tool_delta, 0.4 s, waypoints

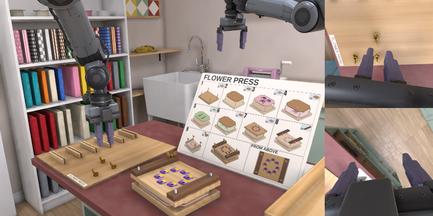R 291 87 1292, -1 99 16, 97 -3 24, 94. L -197 339 886, 1 100 0, 85 0 53, 24. Base. Camera 1286, -1 26 97, 100 4 0

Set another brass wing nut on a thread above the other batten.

R500500500 L515489515500500476500 B500500500
